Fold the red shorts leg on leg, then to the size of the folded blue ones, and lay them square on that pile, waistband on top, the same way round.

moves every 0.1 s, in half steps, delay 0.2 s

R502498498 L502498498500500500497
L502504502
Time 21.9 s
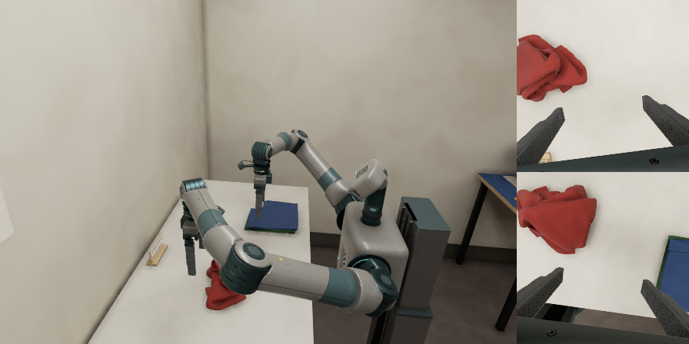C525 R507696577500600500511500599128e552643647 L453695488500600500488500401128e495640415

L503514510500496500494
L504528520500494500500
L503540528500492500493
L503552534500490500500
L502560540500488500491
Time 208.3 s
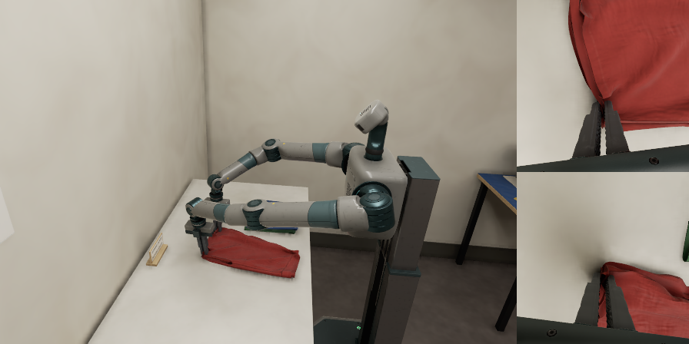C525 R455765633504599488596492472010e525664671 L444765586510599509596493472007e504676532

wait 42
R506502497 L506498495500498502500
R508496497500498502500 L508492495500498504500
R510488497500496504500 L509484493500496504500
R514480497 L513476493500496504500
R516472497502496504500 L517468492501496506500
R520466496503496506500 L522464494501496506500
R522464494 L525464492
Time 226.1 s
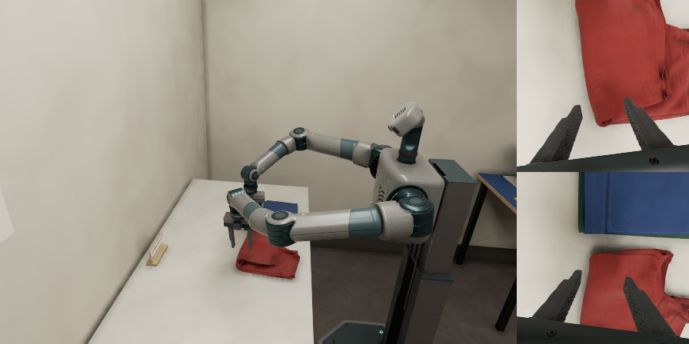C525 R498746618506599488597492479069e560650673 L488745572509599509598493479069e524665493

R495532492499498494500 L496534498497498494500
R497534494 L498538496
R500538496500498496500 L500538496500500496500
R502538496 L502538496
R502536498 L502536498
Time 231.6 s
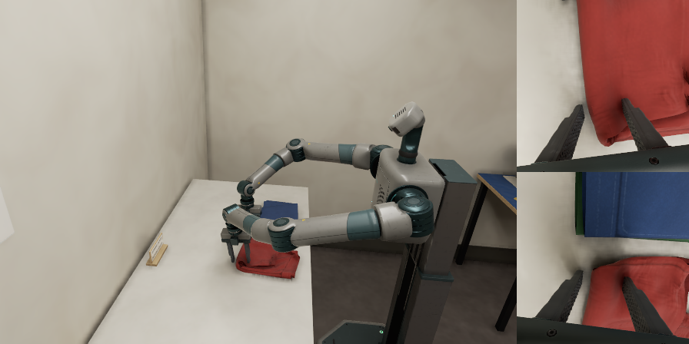C525 R497764617510599487597488481062e556662667 L487764572514599507597488480062e528676501

R502502498500500500494 L502500498500500502494
hold
R502500498
hold
R502500498500500500494 L502498498500500500494
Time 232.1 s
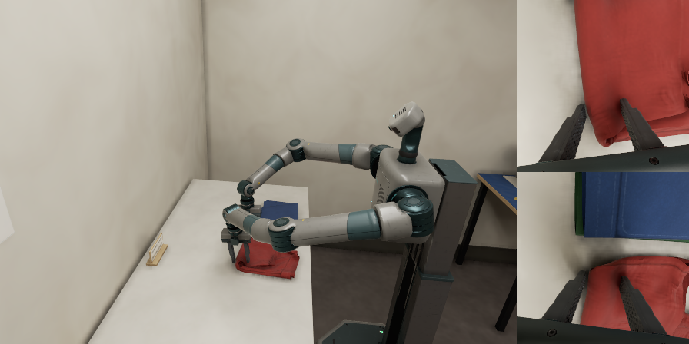C525 R498764617510599487597488481056e557662667 L487764572514599507597488480056e528676501

hold
L502498498502500500497
hold
R502498498502500500492 L500500498502500500495
hold
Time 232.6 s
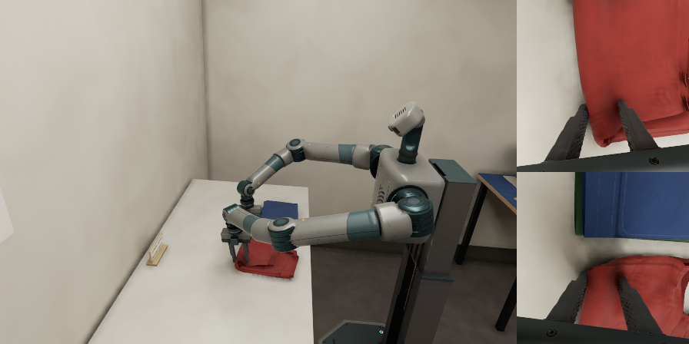C525 R498764617510599487597487481050e557662667 L487764572514599507597488480048e527676501

hold
L502498500500500502500
hold
R502500500500500500494 L502498498500500502493
hold
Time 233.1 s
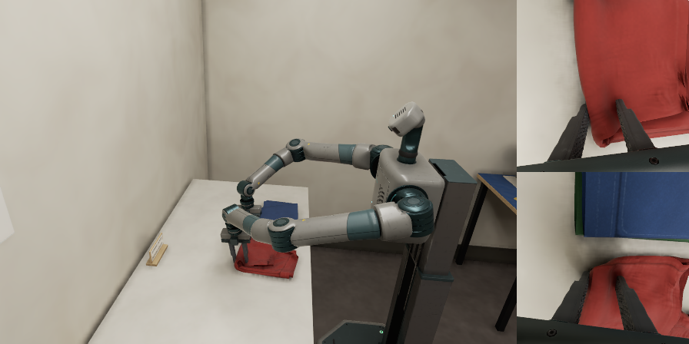C525 R498764617510599487597487481043e556662667 L487764572514599507597488480043e527676501

R502500500
hold
R502500498500500500493 L502500498500500500494
hold
R502500498500500502493 L502500498500500500493
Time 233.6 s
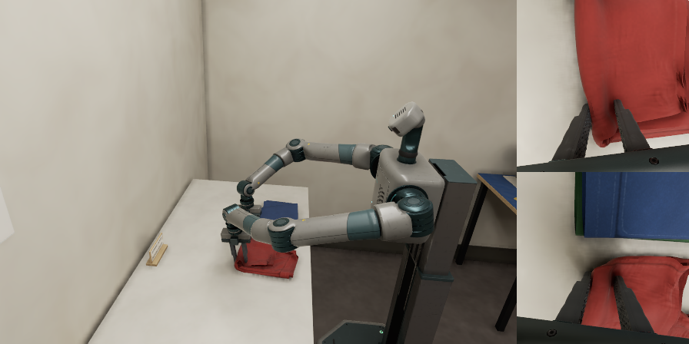C525 R498764617511599487597487481031e556662667 L487764572514599507597488480032e527676500

hold
R502500498500500500493 L502500498500500500492
Re493498491
R502500498500500500490 L502500498500500502490
R500498498500500500490 L502498498500500502490
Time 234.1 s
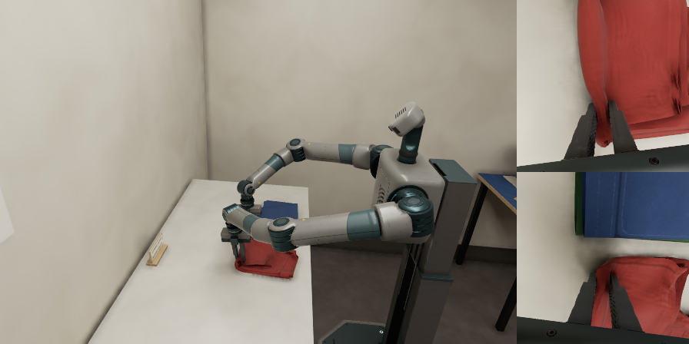C525 R498764617510599487597487481020e556662667 L487764572514599507597488480019e527676501

R502498498500500500493 L502500498500500500493
R502498498502502500494 L502502498500500500493
R502500498502500500495 L502504498500500500494
R500500498502500500495 L502504498500500500494
R500500498500500500495 L502504496500500500495
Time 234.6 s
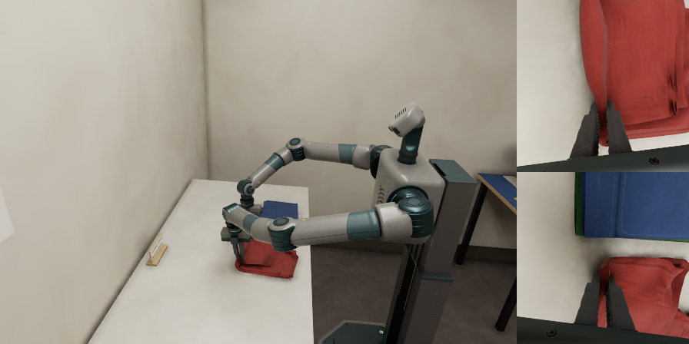C525 R498764617510599487597487481010e556661667 L487763572514599507597488480011e527675501

hold
R502502498
hold
hold
hold
hold
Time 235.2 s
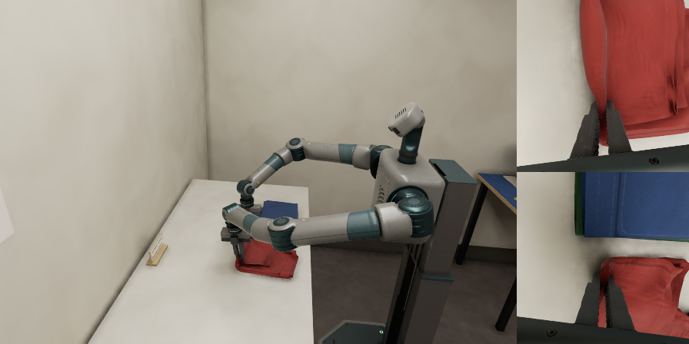C525 R498764617511599487597487481009e556661667 L487763572514599507597488480011e527675501

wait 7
R502494498 L504496498
R504486498500500502500 L506488497500500502500
R506476497 L508476497
R506466497 L508468497
R508456497502502502500 L510458497500502502500
R510450499 L512452497
R510444499502502504500 L512444497502502504500
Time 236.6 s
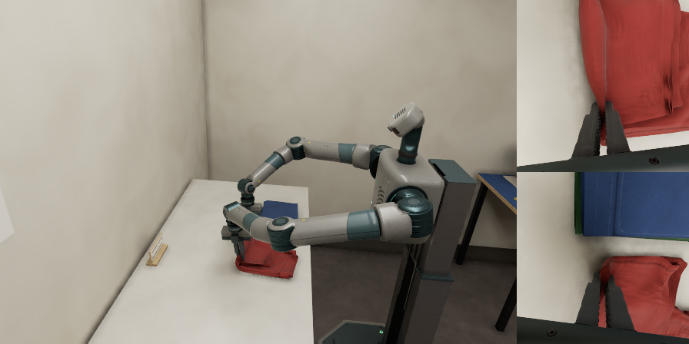C525 R498760617510599487597488481009e557658669 L488760572513599507597489480008e526673498

R510442499500500504500 L514442497502500504500
R510440499500498504500 L514440497502498504500
R510438499500496504500 L514438497500496504500
R510440501500496504500 L516438498500496504500
R508440501501496506500 L516440500500498504500
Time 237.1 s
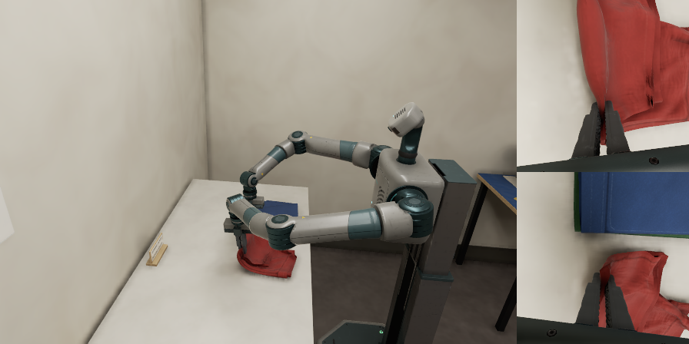C525 R500750617507599488598491480009e560651673 L490749572510599508598491480008e525666493

R510444501 L516442500501498506500
R510444501500498504500 L514446501
R510450501500498504500 L514450499500496504500
R508454501500498504500 L512456499502496504500
R506462501e504478504 L512464499
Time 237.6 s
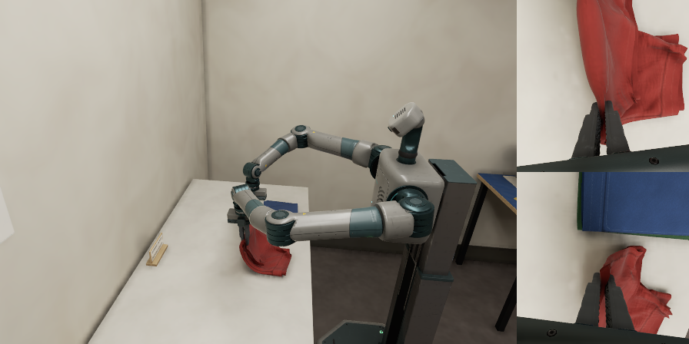C525 R501738618504599488598494482009e563645677 L492737572507599509598495482008e523660489

R506470499502498502500 L510470499
R504478498
L504490498
hold
L502496498
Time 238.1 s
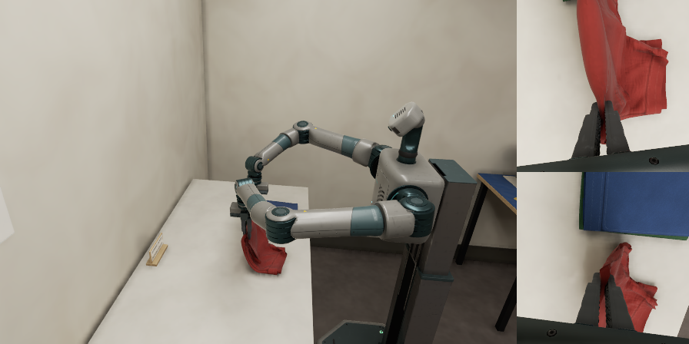C525 R502732618502599489599496483009e564641678 L494731573505599510599497484008e523657487

R502498500
hold
hold
hold
L504498498
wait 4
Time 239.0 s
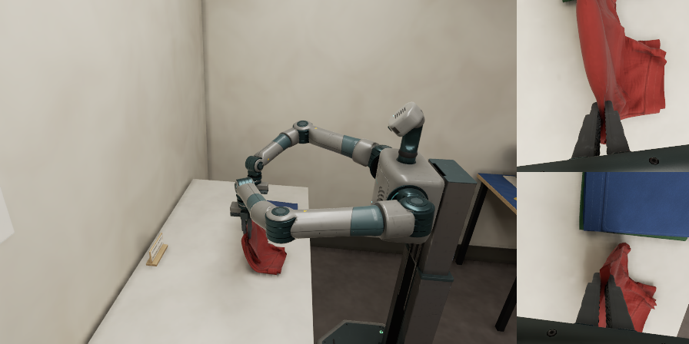C525 R502732618502599489599496484009e564641678 L494731573505599510599496484008e523657487

R502494498 L502494498
R502486498e496492496 L502486498e499486506
R502472498e496478496 L502472498e501474506
R502456498e496462496 L502458498e501458506
R504442498e496450496 L504444498e501448506
R504432498e498440496 L504432498e501438506
R504422498e498434496 L504422498e500432504
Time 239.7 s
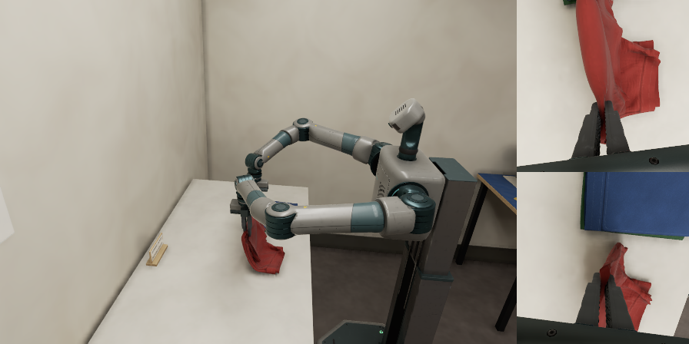C525 R502728618502599489599496484009e564638678 L494727573505599510599496484008e523653487

R502422498e498434496 L502422498e500432504
R502428498e496438496 L502428496e501438506
R502432498e496442496 L502432496e501440506
R502436498e496442496 L502436498e501442506
R502436498e496442496 L502434498e501440506
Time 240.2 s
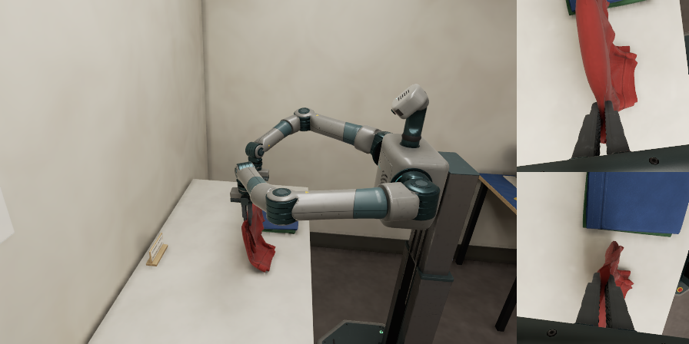C525 R502712618502599489599496484009e564622678 L494711573505599510599496484008e523637487

R502438498e495442494 L502438498e501442506
R502438496e496444496 L502438498e501442506
R502438496e495444494 L502440498e501444506
R502440498e496446496 L502442498e501446506
R502438498e496446496 L504440498e501446506
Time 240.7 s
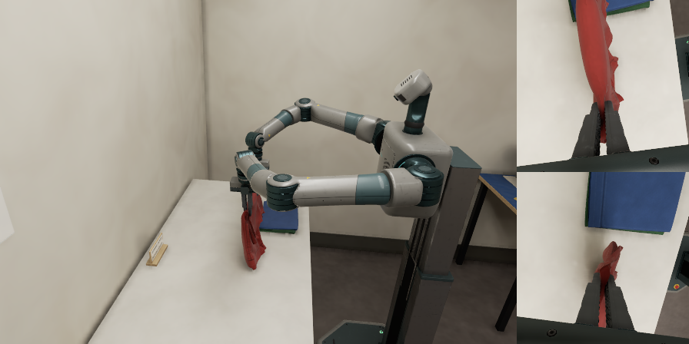C525 R502700618502599489599496484009e564610678 L494699573505599510599496484008e523625487

R504442498e496446496 L504440496e501446506
R504448498e495448494 L504448496e501448506
R504462498e495460494 L502460496e501462506
R502476498
R502488498 L502488498
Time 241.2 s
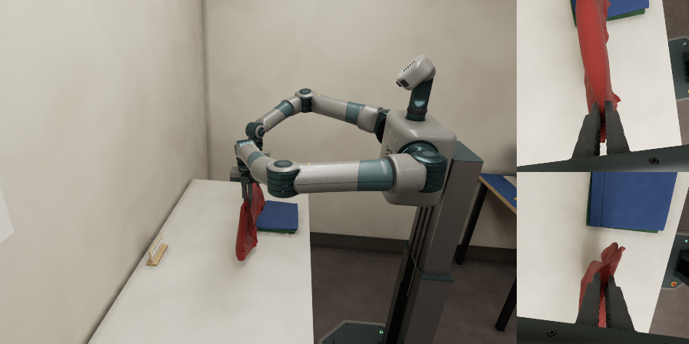C525 R502690618502599489599496484009e564600678 L494689573505599510599496484008e523615487

hold
hold
hold
hold
hold
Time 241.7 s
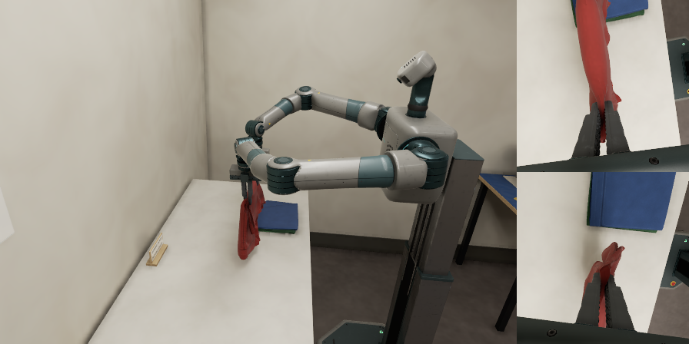C525 R502688618502599489599496484009e564597678 L494688573505599510599496484008e523613487

hold
hold
hold
hold
hold
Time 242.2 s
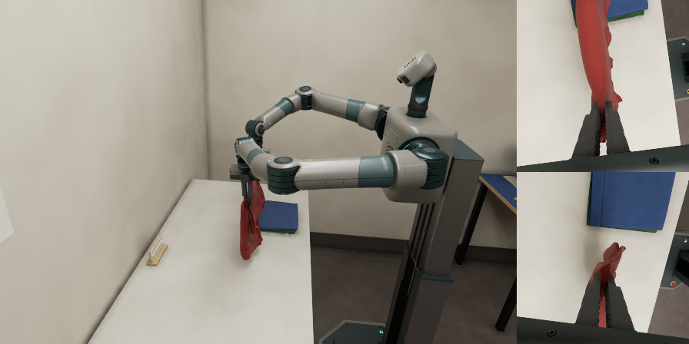C525 R502688618502599489599496484009e564597678 L494687573505599510599496484008e523613487

hold
hold
hold
hold
hold
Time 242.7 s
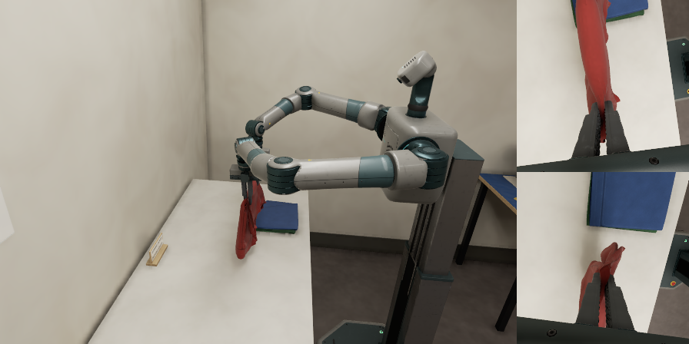C525 R502688618502599489599496484009e564597678 L494687573505599510599496484008e523613487

hold
hold
hold
hold
hold
